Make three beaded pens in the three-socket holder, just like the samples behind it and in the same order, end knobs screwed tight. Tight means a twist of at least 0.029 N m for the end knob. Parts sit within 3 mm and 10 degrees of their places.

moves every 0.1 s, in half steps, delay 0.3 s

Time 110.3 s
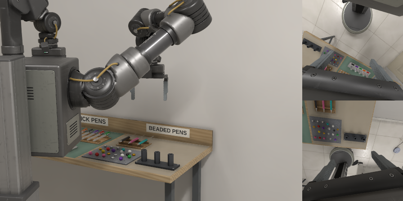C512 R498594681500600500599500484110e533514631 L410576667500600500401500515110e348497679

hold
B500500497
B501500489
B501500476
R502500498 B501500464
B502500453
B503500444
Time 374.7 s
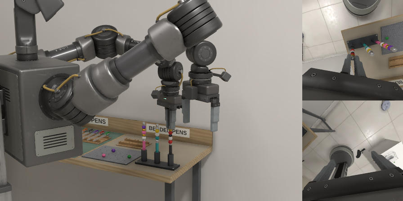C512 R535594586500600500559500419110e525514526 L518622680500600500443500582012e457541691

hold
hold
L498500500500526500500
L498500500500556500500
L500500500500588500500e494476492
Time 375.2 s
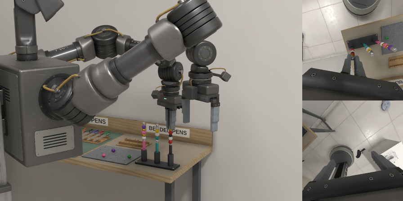C512 R535594586500600500559500419110e525514526 L518622680500600500443500582011e458541691

L500500500500608500500
L500500500500618500500
L500500500500620500500
L500500502500622498500
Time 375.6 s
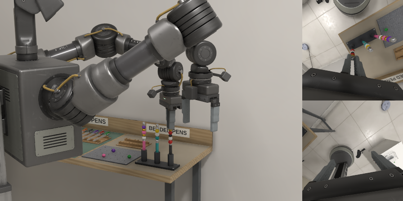C512 R535594586500600500559500419110e525514526 L518622680500600500472500596011e457539690

L498500502500624498500e496484496
L498500502500624500500e498492498
L500500500502622500500e500498498
L500500500502620498500e500498500
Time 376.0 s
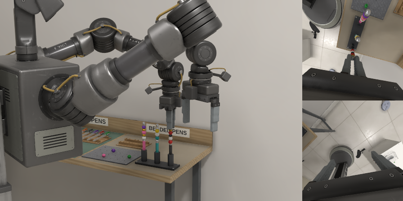C512 R535594586500600500559500419110e525514526 L518622680500600500551500586011e456534688

L500500500500622498500e498498502
L500498500500624500500e500502500
L500498500500624500500e500500500
L500500500500622500500e500500500
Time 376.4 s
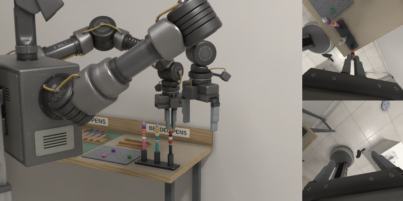C512 R535594586500600500559500419110e525514526 L518622680500600500598500519011e456533688

L500500500500622500500e498498500
L498500500500622500500e500502500
L498500500500622500500e498498500
L500500502500622498500e500498500
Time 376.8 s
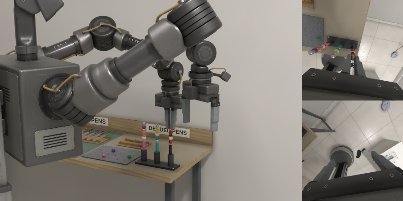C512 R535594586500600500559500419110e525514526 L518622680500600500573500432011e456533688

L500500502500622498500e500498500
L500500500500622498500e500504504
L500498500502622500500e500502500
L500498500502610500500
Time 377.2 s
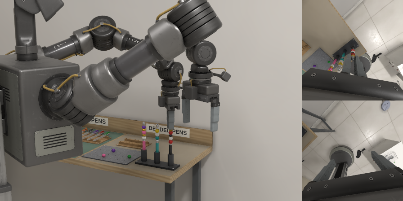C512 R535594586500600500559500419110e525514526 L518622680500600500508500400011e456532688

L500498500500596500500e500498498
L500500500500584500500
L500500500500572500500e498504504
L498500500500562500500
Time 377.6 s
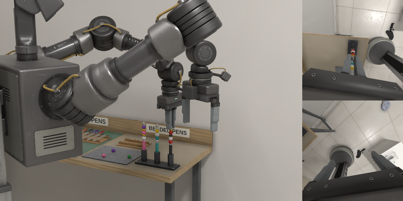C512 R535594586500600500559500419110e525514526 L518622680500600500434500425011e456532687

L500500500500554500500e500504502
L500500500500544500500
L500500500500536500500
L498500500500522500500
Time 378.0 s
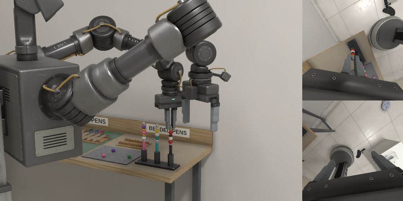C512 R535594586500600500559500419110e525514526 L518622680500600500404500472011e456532687

hold
hold
hold
L500500502500500500510
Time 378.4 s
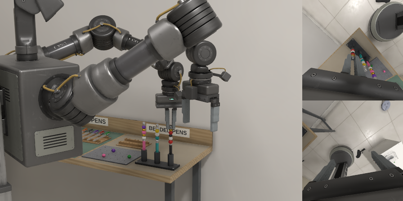C512 R535594586500600500559500419110e525514526 L518622680500600500400500492011e456532687

hold
hold
hold
L498490500
L498472498
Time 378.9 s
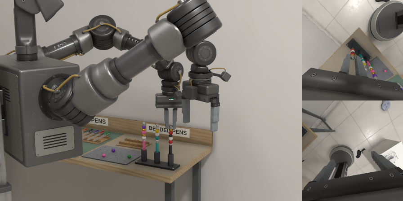C512 R535594586500600500559500419110e525514526 L518622680500600500400500493021e456532687

L494450498500500500529
L486432498e480460502
L466426496
L440432493
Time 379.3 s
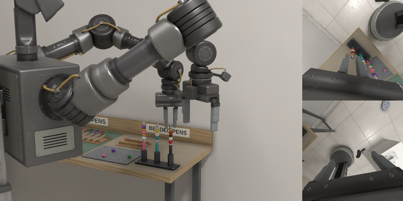C512 R535594586500600500559500419110e525514526 L518620680500600500400500493021e455530687

L424446491
L422456493
L432464493
L448472494
